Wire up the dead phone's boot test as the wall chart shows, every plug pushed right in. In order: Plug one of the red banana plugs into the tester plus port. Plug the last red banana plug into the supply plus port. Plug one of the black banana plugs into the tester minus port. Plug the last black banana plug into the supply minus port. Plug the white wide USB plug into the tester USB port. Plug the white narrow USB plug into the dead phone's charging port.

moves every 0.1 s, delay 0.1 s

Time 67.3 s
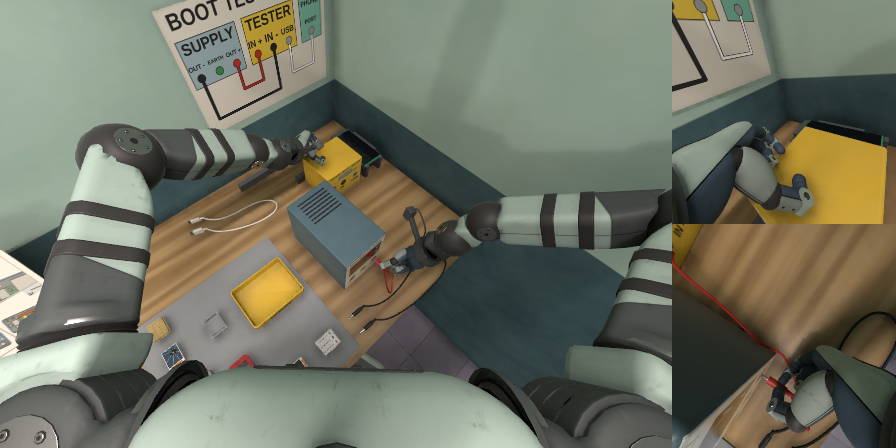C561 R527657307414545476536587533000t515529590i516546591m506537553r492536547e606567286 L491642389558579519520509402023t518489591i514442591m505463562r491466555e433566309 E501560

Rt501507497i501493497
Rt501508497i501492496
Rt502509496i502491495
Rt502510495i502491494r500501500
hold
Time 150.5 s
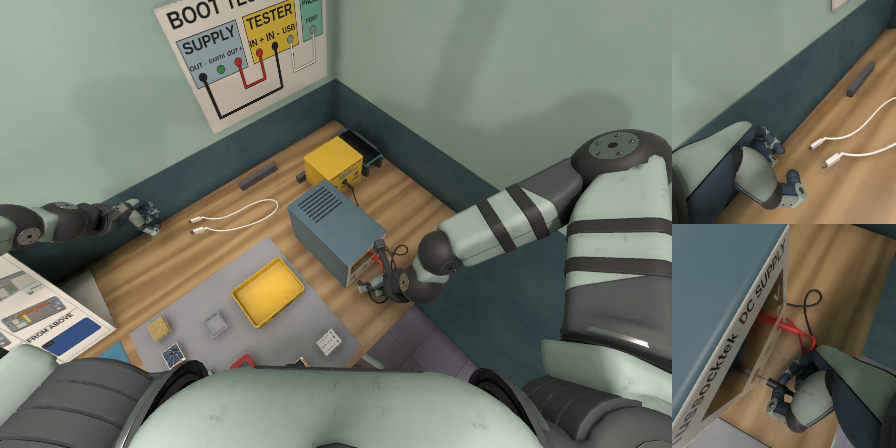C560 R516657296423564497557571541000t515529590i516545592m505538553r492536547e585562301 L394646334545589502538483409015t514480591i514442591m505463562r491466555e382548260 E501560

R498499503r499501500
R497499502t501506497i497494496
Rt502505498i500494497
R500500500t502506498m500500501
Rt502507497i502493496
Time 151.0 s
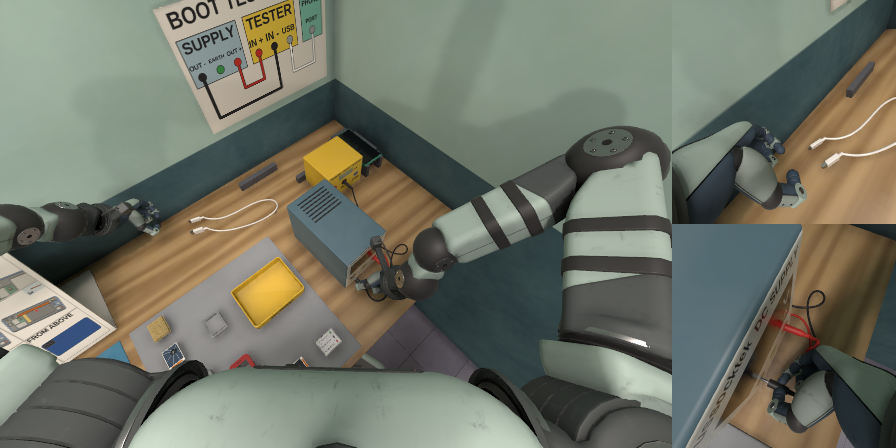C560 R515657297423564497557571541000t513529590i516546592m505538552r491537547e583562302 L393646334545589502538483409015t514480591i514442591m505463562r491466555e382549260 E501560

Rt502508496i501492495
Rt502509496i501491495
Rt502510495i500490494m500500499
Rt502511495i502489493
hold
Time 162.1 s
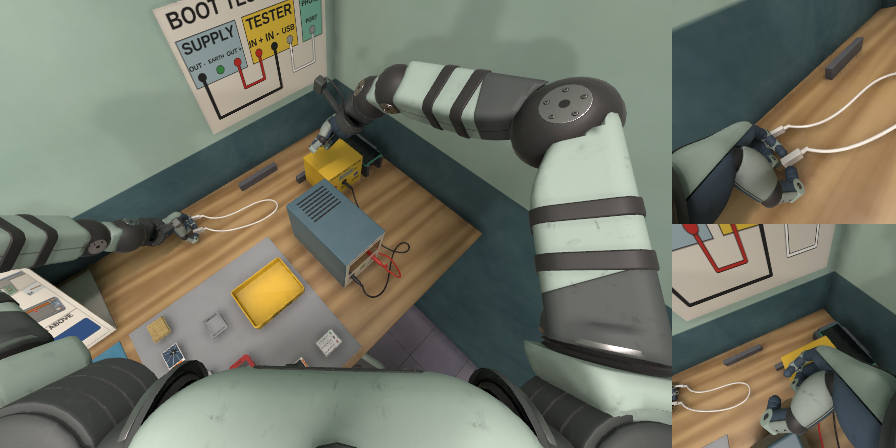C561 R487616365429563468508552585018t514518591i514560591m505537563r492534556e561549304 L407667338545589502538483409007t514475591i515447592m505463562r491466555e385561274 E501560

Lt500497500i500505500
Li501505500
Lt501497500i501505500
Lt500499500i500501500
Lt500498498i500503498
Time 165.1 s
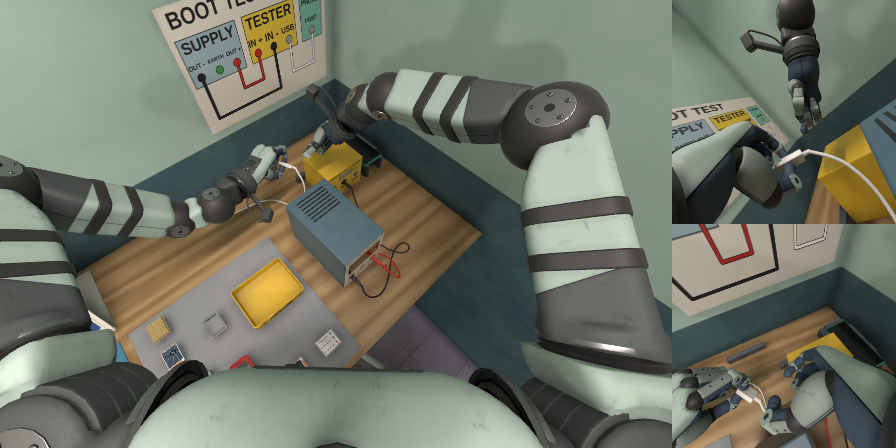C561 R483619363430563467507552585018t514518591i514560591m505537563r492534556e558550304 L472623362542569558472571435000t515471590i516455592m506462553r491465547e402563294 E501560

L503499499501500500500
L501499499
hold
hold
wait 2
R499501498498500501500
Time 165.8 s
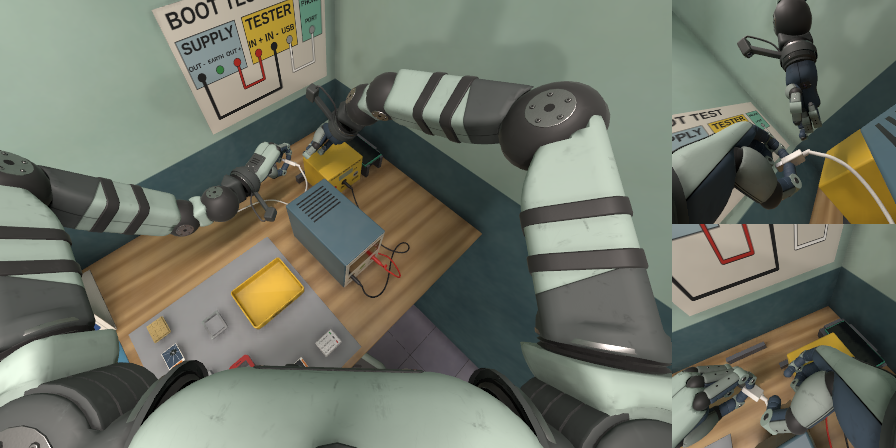C561 R483619363430563467507552585018t514518591i514560591m505537563r492534556e558550304 L473623363543568560472573438000t515471590i516455592m506462553r491465547e404563295 E501560

R497502496496499502500
R492505494492499505500
R489507492489500507500
R489508491489500506500
R490507492492500505500 Li503514489r500499500
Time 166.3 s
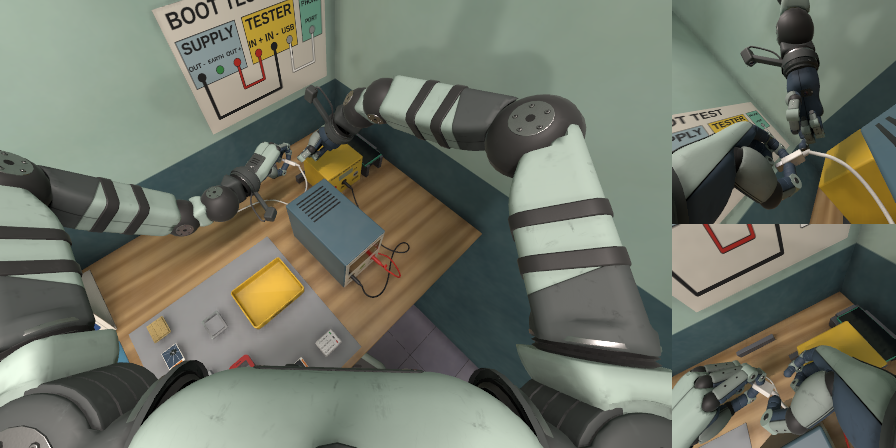C561 R479622361425553460502563578018t514518591i514560591m505537563r492534556e557555306 L473623363543568560472573438000t515471590i516455592m506462553r491465547e404563295 E501560

R492505493496500503500
R494504494
R496502496
R498501497
hold
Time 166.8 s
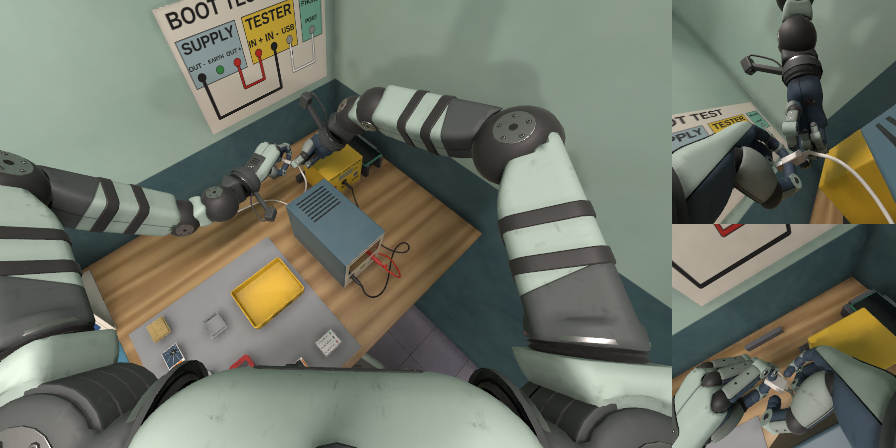C561 R475624359424548457500567574018t514518591i514560591m505537563r492534556e555559306 L473622363543568560472573438000t515471590i516455592m506462553r491464547e404563295 E501560

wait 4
Rt500504500i500497501
R501500499t501505500i501495501
hold
Ri501495500
Rt500502500i500494500
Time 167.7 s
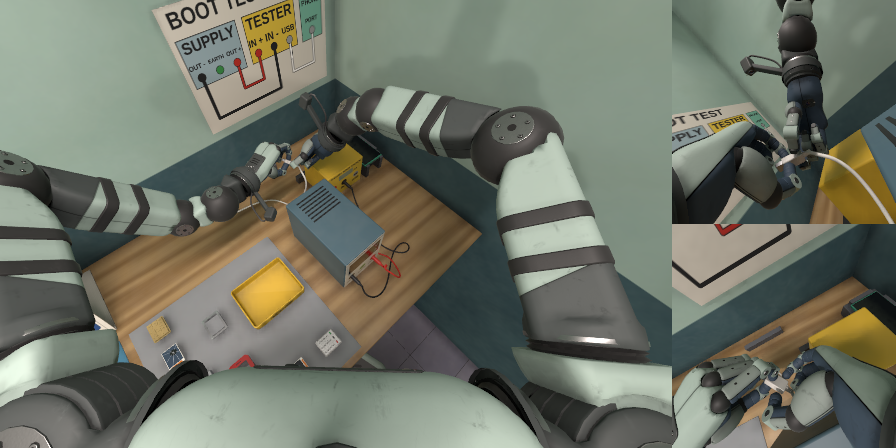C561 R475624358424548457500567574012t514522591i515557592m505537563r492534556e554559306 L473623363543568560472573438000t515471590i516455592m506462553r491464547e404563295 E501560

Ri500494500
Rt500502500i500494500
Rt500503499i500500499
Rt500503500
Rt500500499i501497498
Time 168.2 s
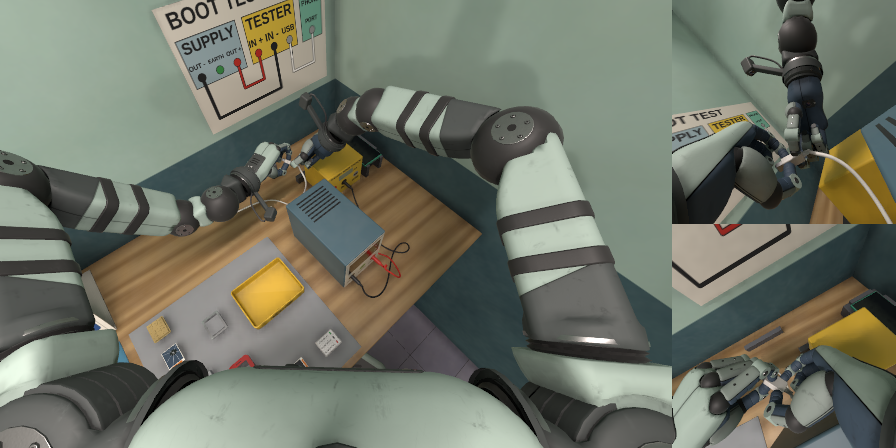C561 R475624359424548457500567574007t514525591i515551593m505537563r492534556e554559306 L473622363543568560472573438000t515471590i516455592m506462553r491464547e404563295 E501560

Rt500502499i501492498m500500498r500500499
Rt501505497i502490496m500500497r500500497 Lt502486494
Rt501507497i502490496
Rm500500497
Rm500500497r500500498
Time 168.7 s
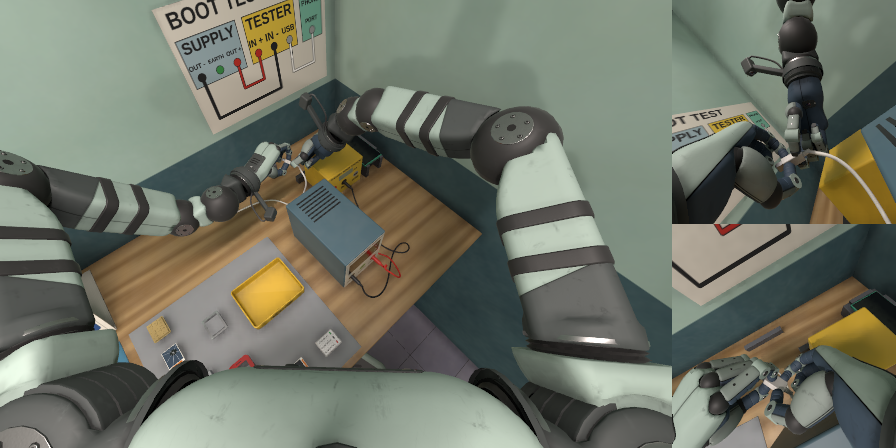C561 R475624359424548457500567574005t515526590i516550592m505537560r492534553e554559306 L473622363543568560472573438000t515471590i516455592m506462553r491464547e404563295 E501560

Rr500500498
Rt501508496i501489494m500500497r500500498 Lt501493497i502508495
Rr500500498 Lt500500499i500501500
Rm500500497r500500498 Lt500501500i500499500
Rt501509496r500500498
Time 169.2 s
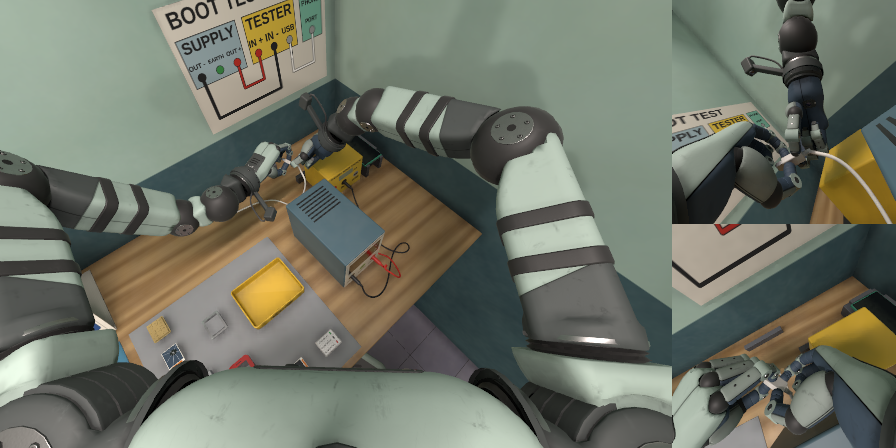C561 R475624358424548457500567574005t515526590i515550592m505537556r492534551e554559306 L473622363543568560472573438000t515471590i517455592m506462553r491464547e403563295 E501560

Lt500501501i500499500
Rm500501498r500501498 Lt500502500i500499500
Lt500506500i499494499
Lt499509500i498487499m500501504r500501504
Lt499509501m500500505r500502505
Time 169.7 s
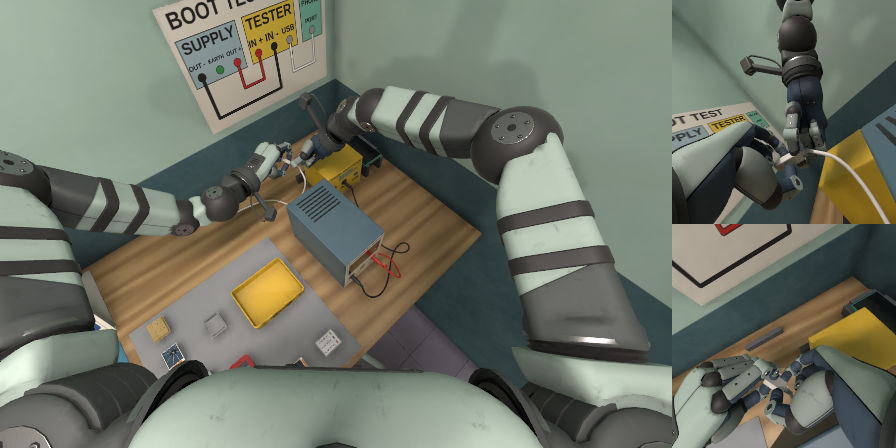C561 R475624358424548457500567574005t515526590i515549592m505538553r492535548e554559306 L473623363543568560472573438004t515474590i516452592m506462553r491464547e404563295 E501560

Rr500501499 Lt499504500m500500505r500502506
Li499498500m500500505r500501505
Lt500498500m500501504
Lm500501504
Lm500500502r500500501
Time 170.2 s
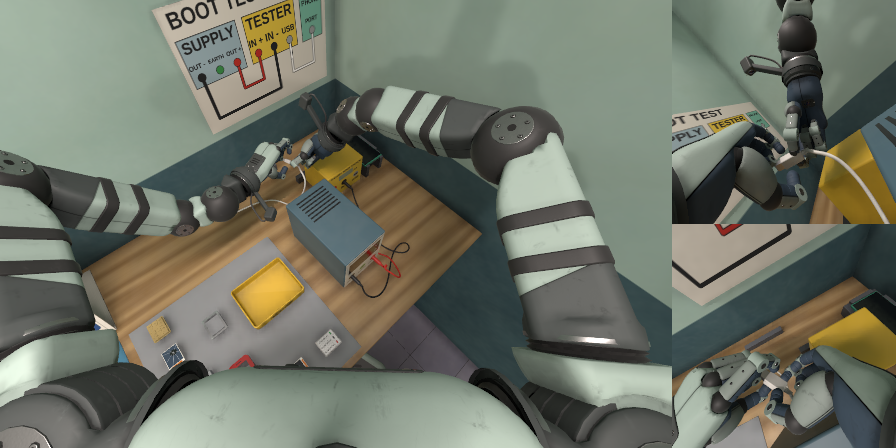C561 R475624359424548457500567574005t515526590i515549592m505538553r492536547e554559306 L473623363543568560472573438016t514481590i514441591m506463560r491466554e404563295 E501560

L501498498
L501498497m499500501
L499496496
L498493494
R502499499 L495488490
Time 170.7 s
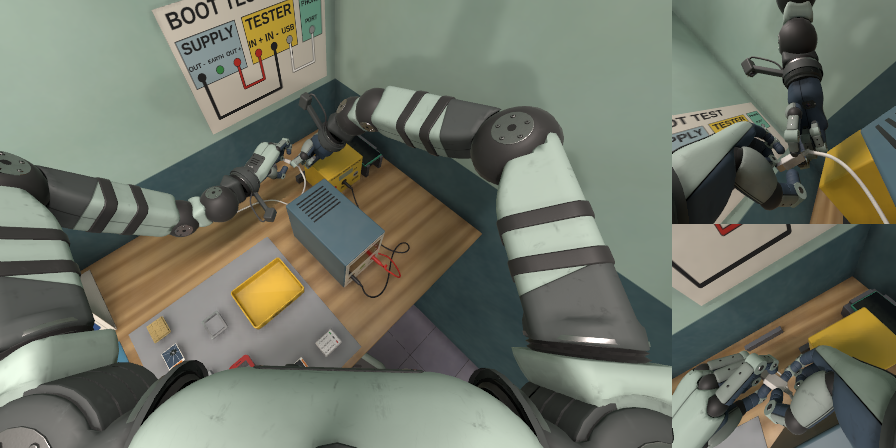C561 R475624358424548457500567574005t515526590i515549592m505538553r492536547e554559306 L473622362543568560472573438015t514480591i514441591m505464563r491466555e403563295 E501560

L492482486
R504498498501500499500 L492479485499502501500
R507496497 L496479488499503502500
R514496497502503499500 L503483495498505503500
R522497497503506499500 L512491503498509506500
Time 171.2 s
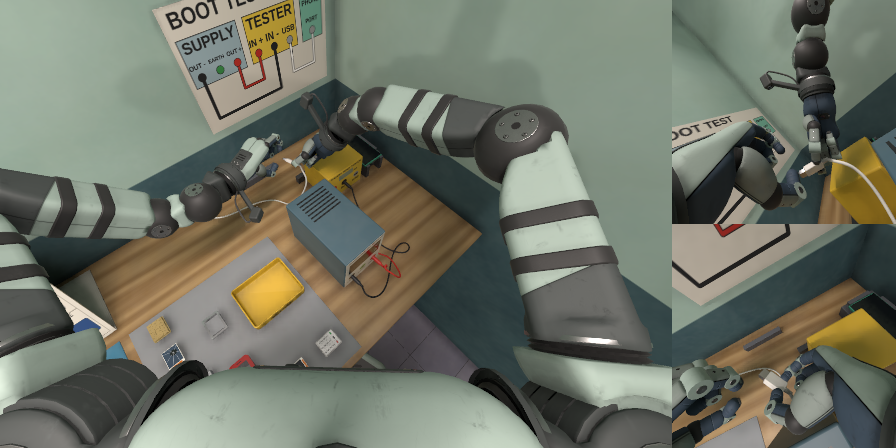C561 R476624358424549457501566575005t515526590i515549592m505538553r492536547e556558306 L470613357543569558470572438015t514480591i514441591m505464563r491466555e397555288 E501560

R532499498505509497500 L521500512497512509500
R540503498507512495500 L529510521496515511500
R544508499509515493500e534493492 L534516528496517511500
R545514501509517491500 L534520530496517511500
R544520503509517489500 L534520530496518512500
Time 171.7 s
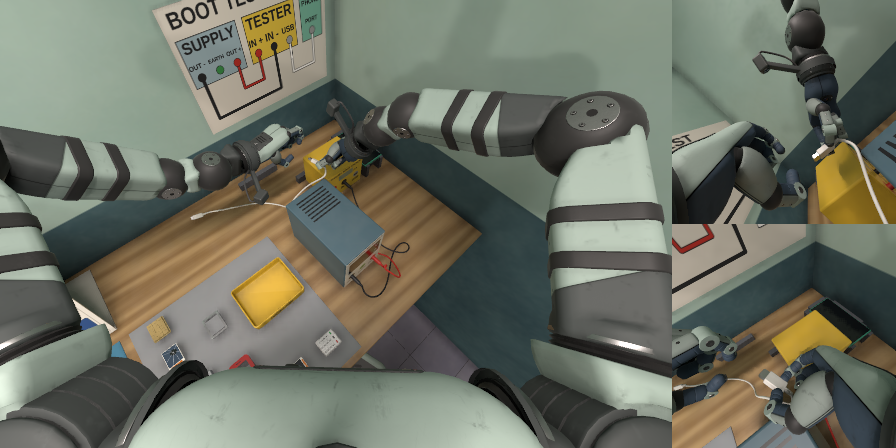C561 R493625359422558477519557580005t515526590i515549592m505538553r492536547e571552303 L481615365544579544445562444015t514480591i514441591m505464563r491466555e409548295 E501560

R541524505510517486500 L532519528496518513500
R537527507510517484500 L530518526496517513500
R530529508510515483500 L528517523496515513500
R526532509510514482500 L523517519497513512500
R522533508510512481500 L517517514497510510500
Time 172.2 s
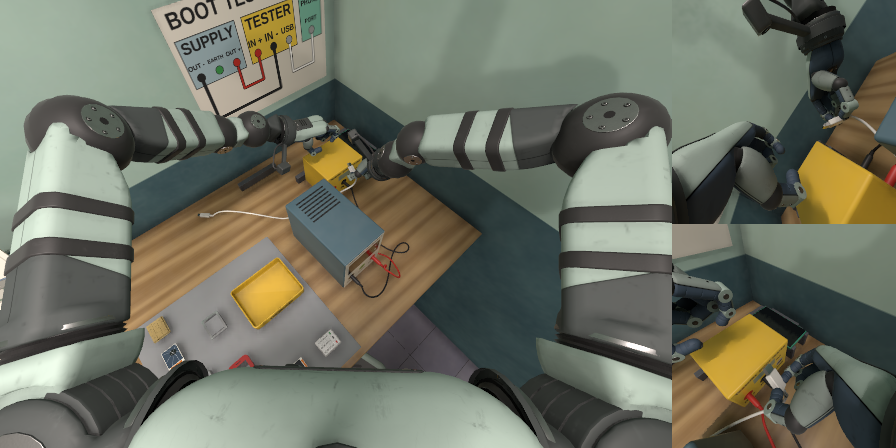C561 R513639363438578511555533576005t516526590i515549592m505538553r492536547e572553303 L497627379535591524417542462015t514480591i514441591m505464563r491466555e432557307 E501560

R518530507509510482500 L511518508498507507500
R514525506507508485500 L506518503
R511520505506506489500 L502516500500501501500
R508514503504504493500t499509497 L500514499
R505508501502503496500 L501511498
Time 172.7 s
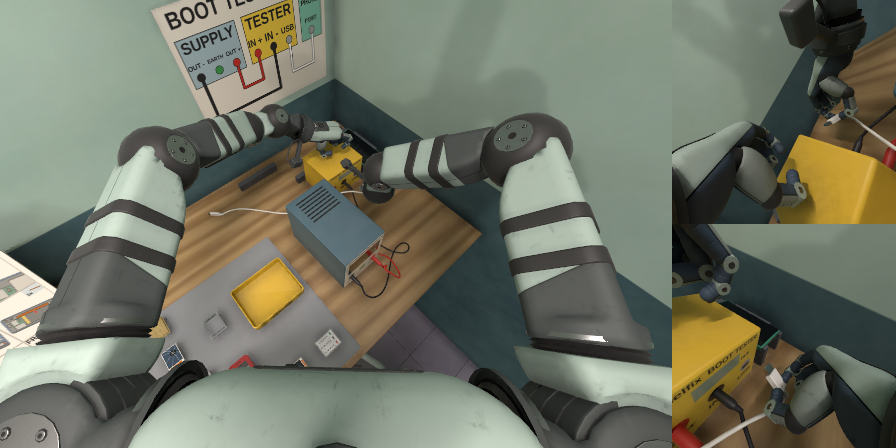C561 R524655368465588531573504568005t516526590i515549592m505538553r492536547e558562307 L503637383527595517410531470015t514480591i514441591m505464563r491466555e444570310 E501560

L501508498
R501501499 L500504499
L500502498
L500502498
Lt500501500
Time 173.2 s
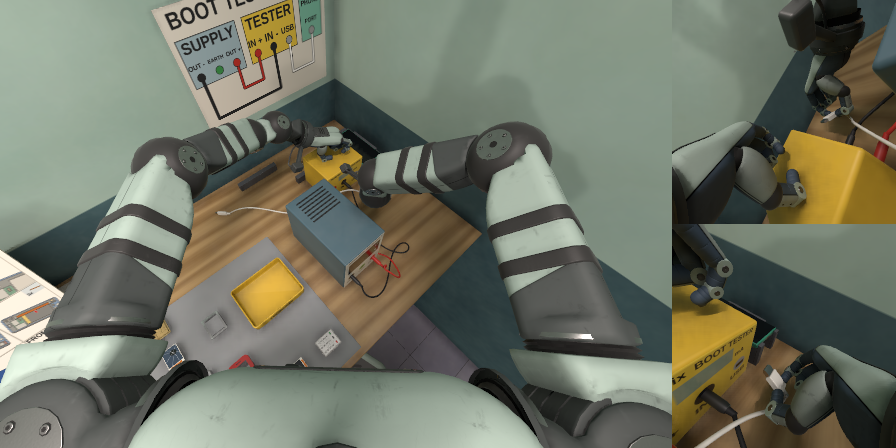C561 R525657369469589534575501566005t514526590i515549592m505538553r492536547e555565307 L503640384527595517410531470014t514479591i514441591m505464563r491466555e444573311 E501560

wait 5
Lt501501500
hold
hold
hold
hold
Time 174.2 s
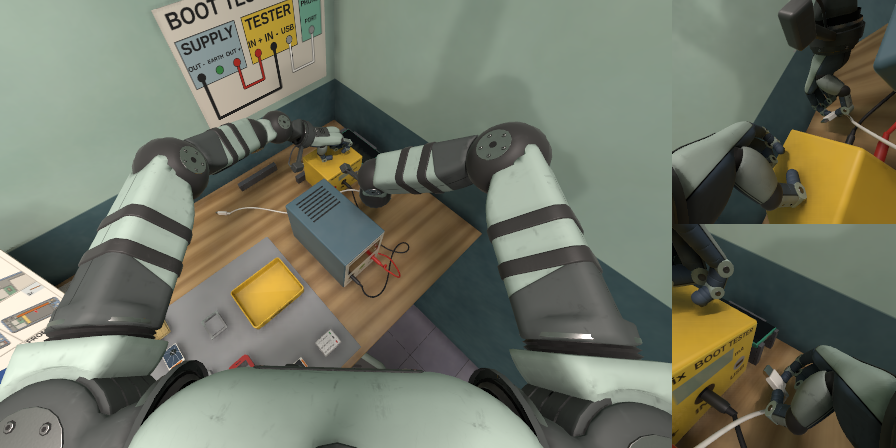C561 R525657369469589534575501566005t514526590i515549592m505538553r492536547e555565307 L503641384526595517409531470015t514480590i514441591m505464563r491466555e445574311 E501560

R499499499
hold
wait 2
R500500499499499497500
R499500500497499495500 L500503498
R497500502494499491500
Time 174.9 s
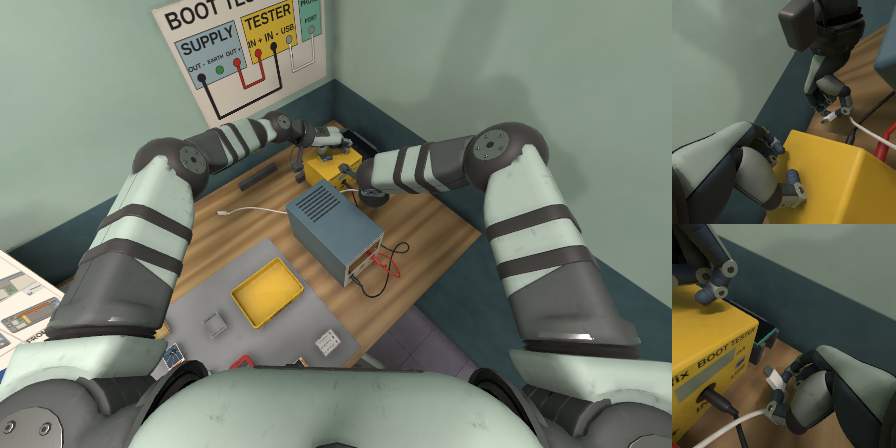C561 R525657369472590532575500567005t514526590i515549592m505538553r492536547e554565307 L503641384526595517409531471015t514480590i514441591m505464563r491466555e445574311 E501560

R496500503492499487500 L499504497500500500500
R495501504491499485500 L499505497
R495501503491499486500
R496501502493499490500
R498500501495499493500 L500505498
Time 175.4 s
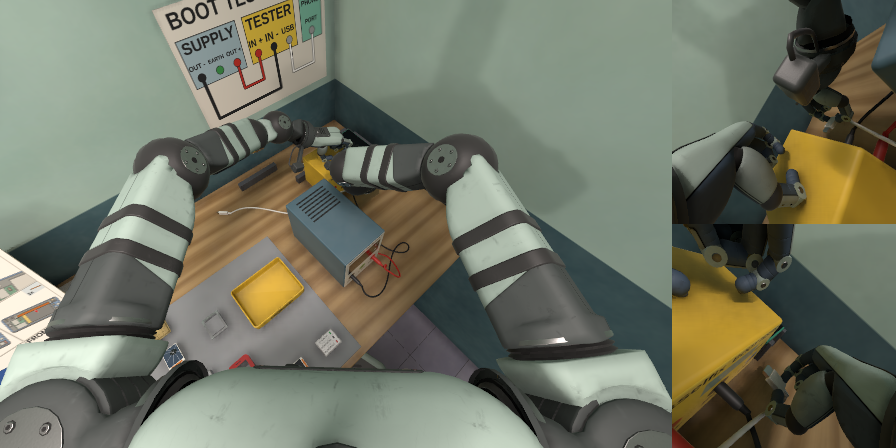C561 R524658370492598518572493569005t514526590i515549592m505538553r492536547e541569306 L503641384526595518409530471014t514479590i514441591m505464563r491466555e445574311 E501560

R500500500 Lt500502501
Rt501510496i502489494
hold
hold
hold
hold
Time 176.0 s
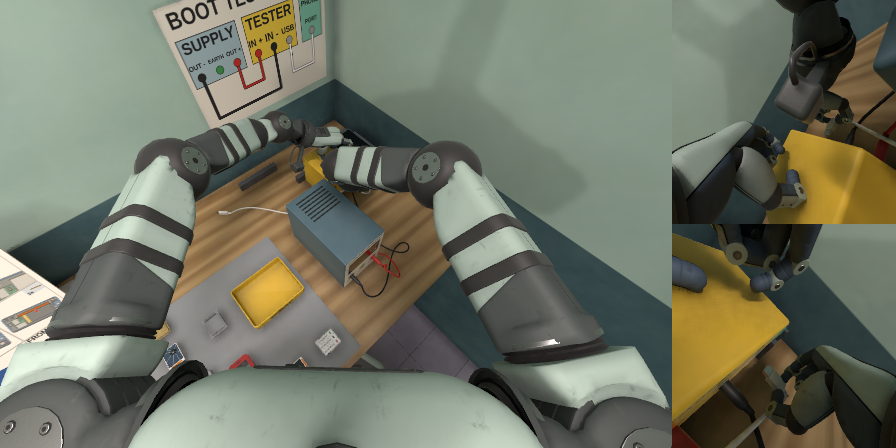C561 R523658371496599515572492569005t514526590i515549592m505538553r492536547e537571306 L503641384526595518409530471015t514480590i514441591m505464563r491466555e445574311 E501560

hold
R499500502501501499500
R497499504501502498500
R495499506501502498500
R494500506501501498500 Lt501501501
R494500505
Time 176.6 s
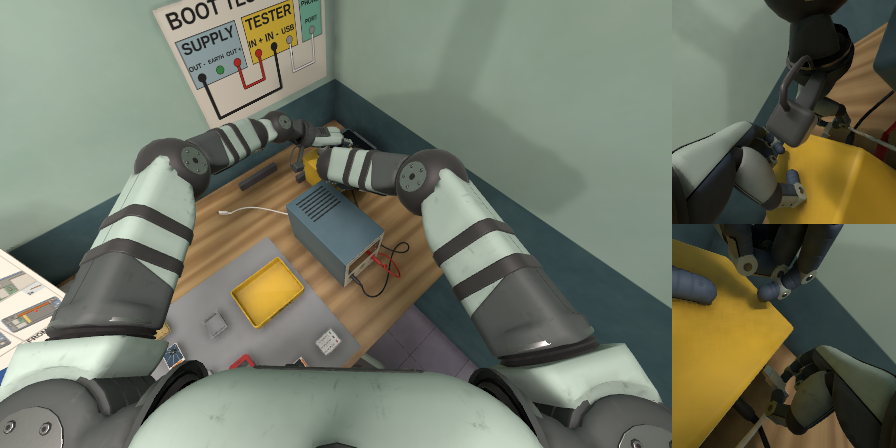C561 R522658373499599516573490568005t514526590i515549592m505538553r492536547e533573305 L503641384526595518409530471015t514480590i514441591m505464563r491466555e445574311 E501560

R496499504
R498499503502500502500
R498499503504499504500
R499498503505499505500
R498497502507498506500
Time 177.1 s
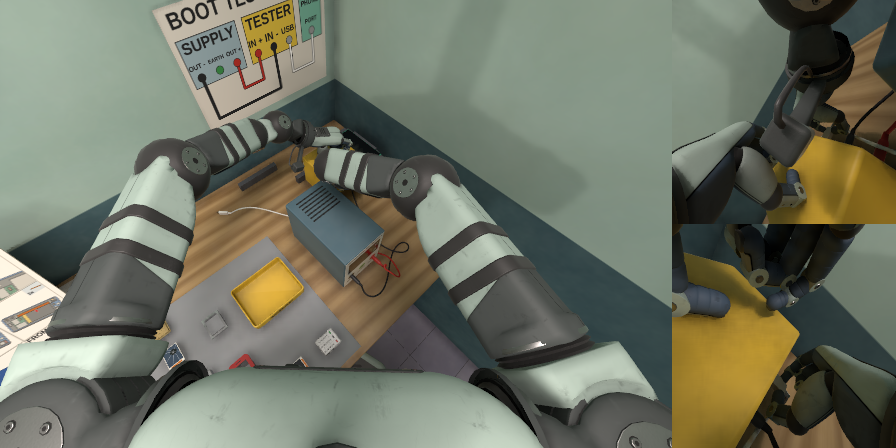C560 R520659375497598519573489568005t513526590i515549592m505538553r492536547e531575304 L503641384526595518409530471015t514480591i514441591m505464563r491466555e445574311 E501560

R498497502508498508500
R497497502507498508500
R497497502506498507500
R497497502505499505500
R497497502503499503500
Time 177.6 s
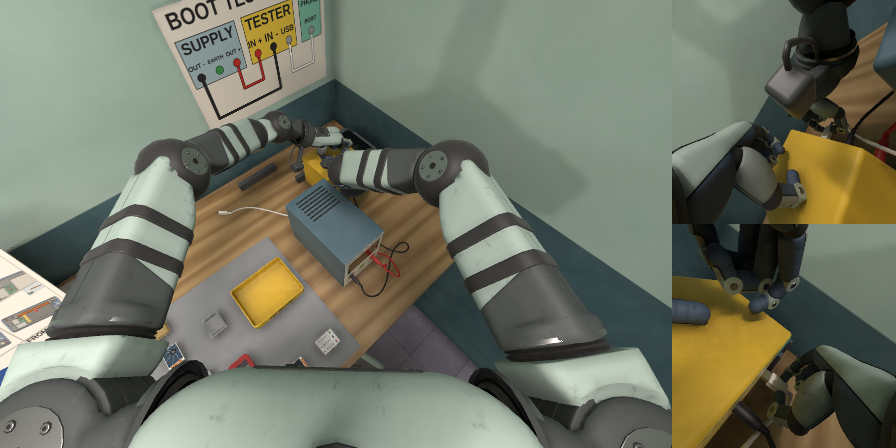C560 R520658376485594530572490569005t512526590i515549592m505538553r492536547e539571307 L503641384526595518409530471015t514480590i514441591m505464563r491466555e445574311 E501560

hold
Rt505510496
hold
hold
R498498500t505514493i503485490
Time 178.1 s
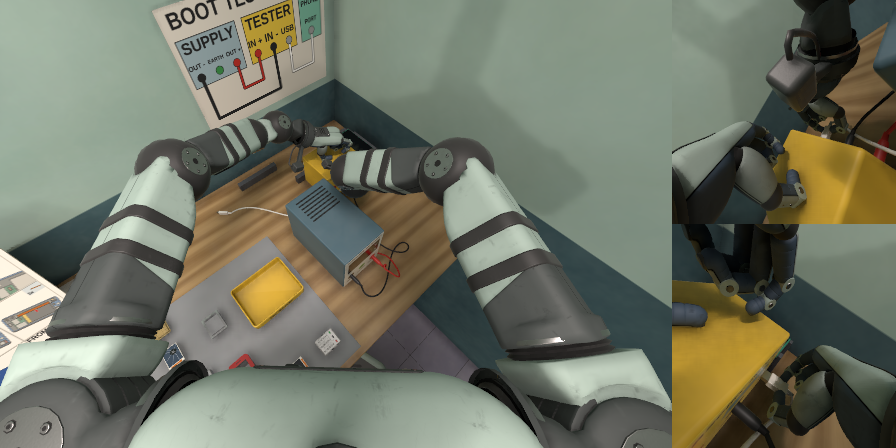C560 R520658376484594531572490569005t512526590i515549592m505538553r492536547e540570307 L503641384526595518409530471015t514480590i514441591m505464563r491466555e445574311 E501560

R500498498t505516492i504483489
R503499495
R507499492
R510500490
R509500491 Lt500502501
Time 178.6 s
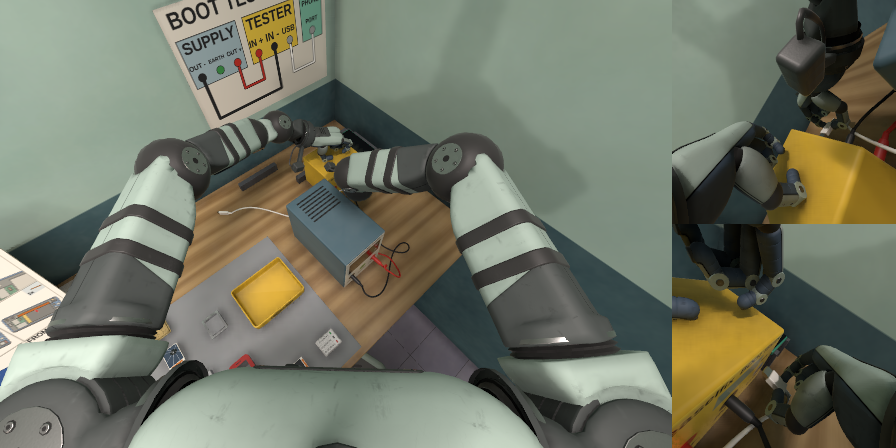C561 R522658373483593531572490569004t514526590i515549592m505538553r492536547e543568307 L503641384526595518409530471014t515480591i514441591m505464563r491466555e445574311 E501560

R507500493
R505500495 Lt500502501
R503500497
R502500498
hold
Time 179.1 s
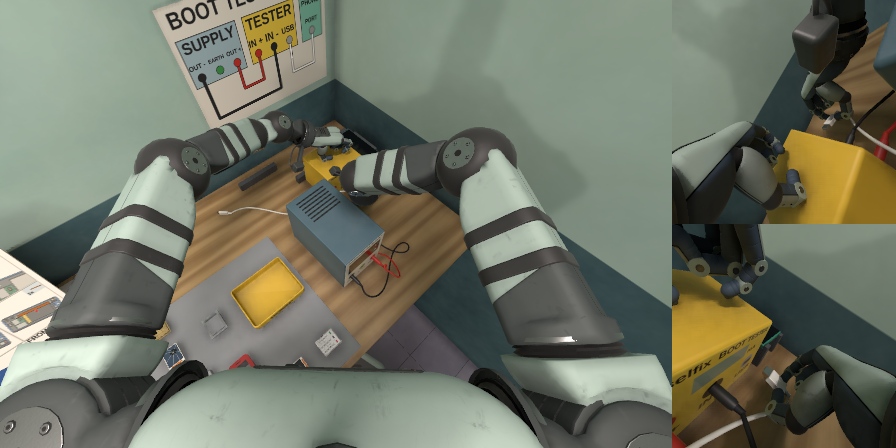C561 R524658370483593531572490569004t515526590i515549592m505538553r492536547e546567307 L503641384526595518409530471015t514480591i514441591m505464563r491466555e445574311 E501560

Lt500502501
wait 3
R499500501499500499500
R497501503497500497500
R495502505495501495500 Lt500502501
R494502506495501494500
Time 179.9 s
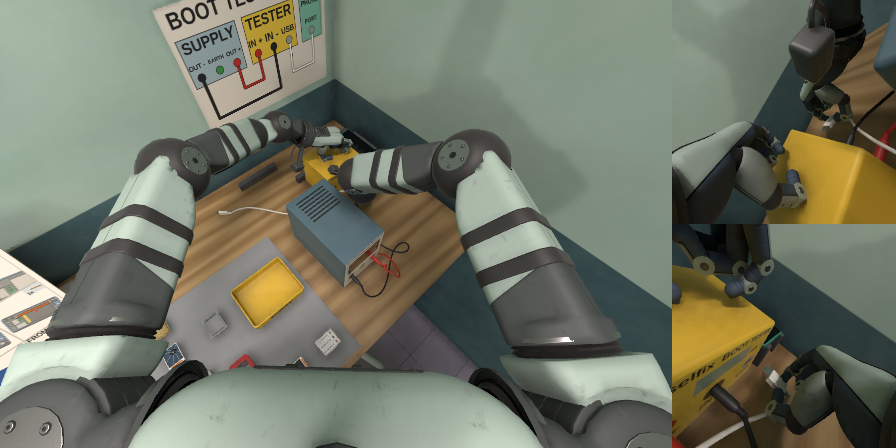C561 R524658371486595529572490569004t515526590i515549592m505538553r492536547e544567307 L503641384526595518409530471015t514480591i514441591m505464563r491466555e445574311 E501560

R495502505496500494500
R496501503497500496500
R498500501498500498500
hold
hold
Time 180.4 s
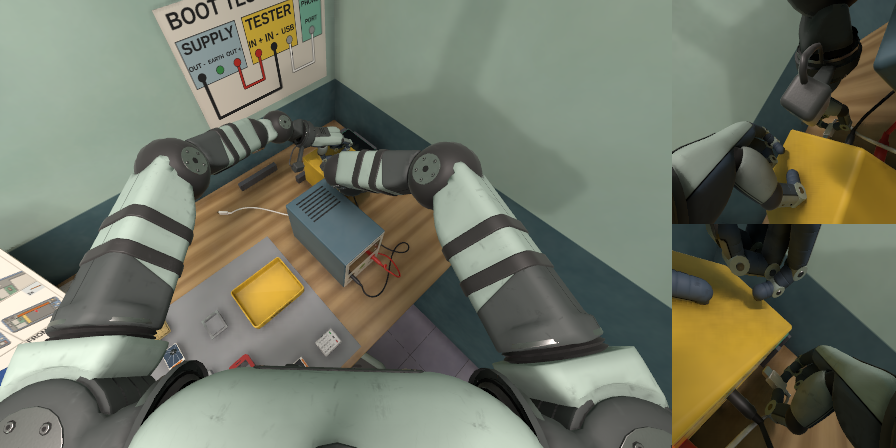C561 R522659373493597523571489569004t515526590i515549592m505538553r492536547e537571306 L503641384526595518409530471015t514480591i514441591m505464563r491466555e445574311 E501560

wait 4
R500500501500501500500
R499500502500501499500t501516493i504483488
R497500503
R496499503501501499500
R496499503
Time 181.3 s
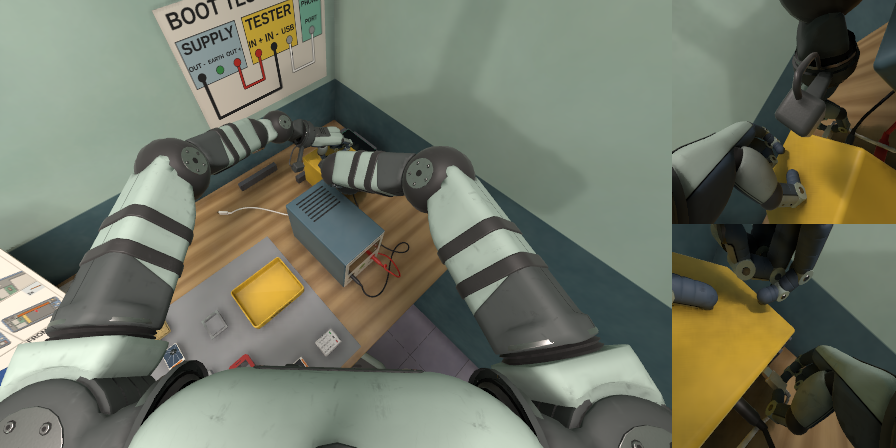C561 R521659374494597523572488569004t514526590i515549592m505538553r492536547e536573305 L503641384526595518409530471015t514480591i514441591m505464563r491466555e445574311 E501560

R498500503501500500500
R498499502502499502500
R498498501503498503500
R498498501504498504500 Lt500501500
R498498501504498504500
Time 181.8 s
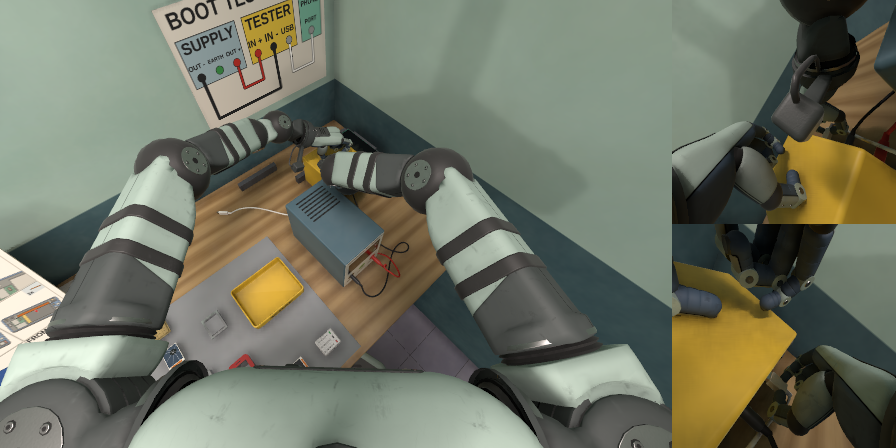C560 R520659376492596526571487569004t512527590i515549593m505538553r492536547e535573305 L503641384526595518409530471015t514480591i514441591m505464563r491466555e445574311 E501560

R497498501503499504500
R497498501502499503500
hold
hold
Rt505515494
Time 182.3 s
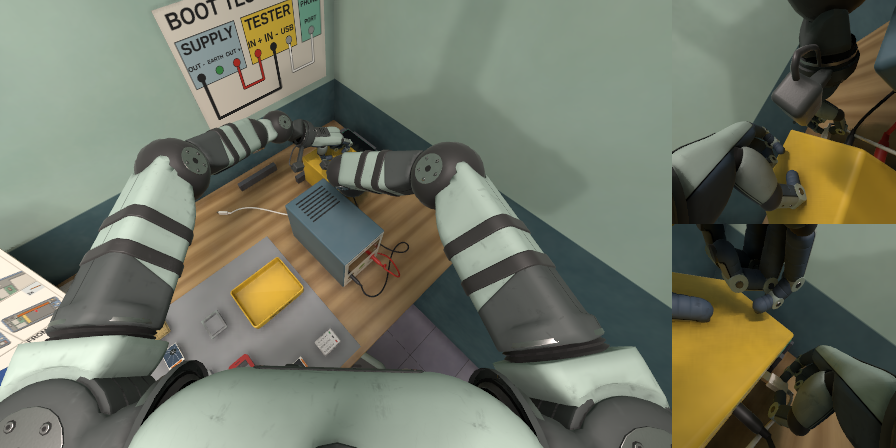C560 R520658376488595530571487569004t511527590i515549593m505538553r492536547e538571306 L503641384526595518409530471016t514481590i514441591m505464563r491466555e445574311 E501560

hold
Lt501500501
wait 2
R498499500
Lt501500500
R499499499
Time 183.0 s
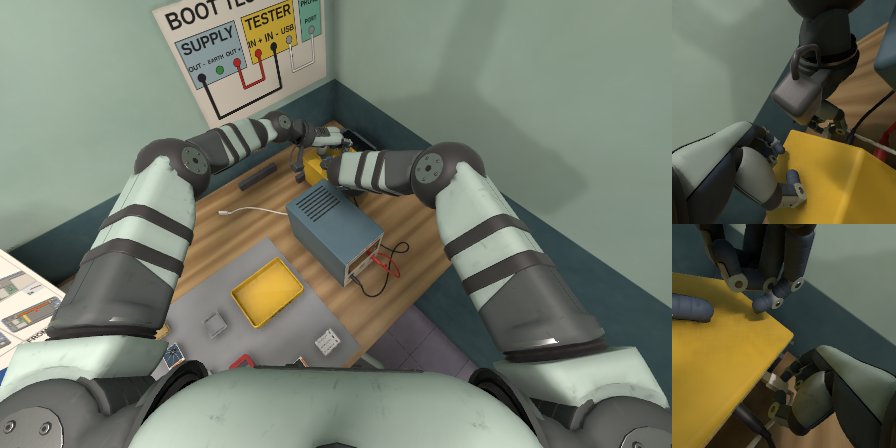C560 R520658376488595530571488569004t511527590i515549593m505538553r492536547e538571306 L503641384526595518409530471015t514480590i514441591m505464563r491466555e445574311 E501560

R500499499
R501499500
Rt506515493
hold
hold
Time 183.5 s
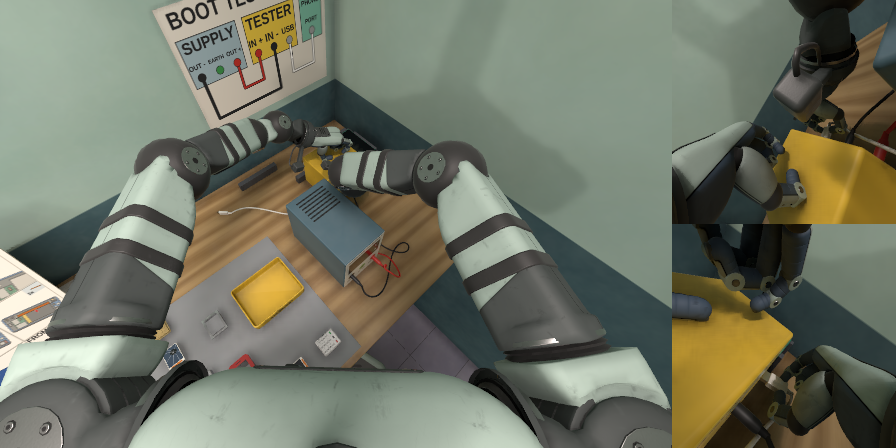C561 R521658376488595530571488569004t512527590i515548592m505538553r492536547e539571306 L503641384526595518409530471014t514480590i514441591m505464563r491466555e445574311 E501560

hold
hold
Lt500501501
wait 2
R500499500501501501500
R500499499501502501500
R499499499500504500500
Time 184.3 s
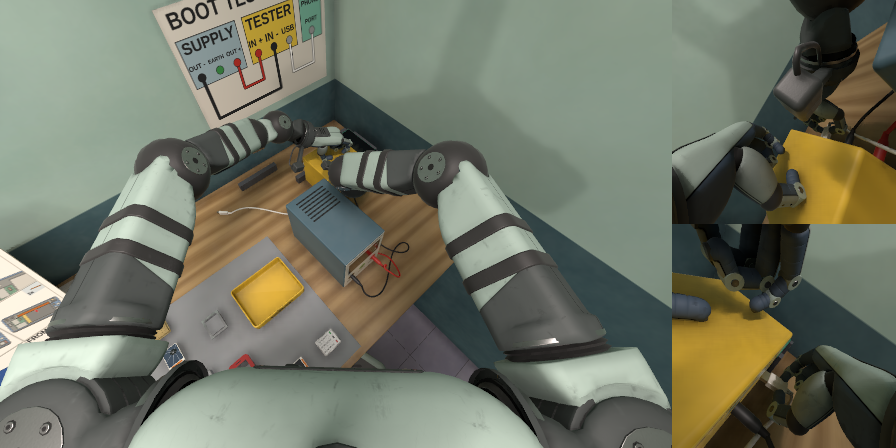C560 R521658376487594530571488569004t512526590i515548592m505538553r492536547e539571306 L503641384526595518409530471015t514480590i514441591m505464563r491466555e445574311 E501560

R499499499500505500500
R498499499500505500500
R498499499500504500500
R497499500
R497499501
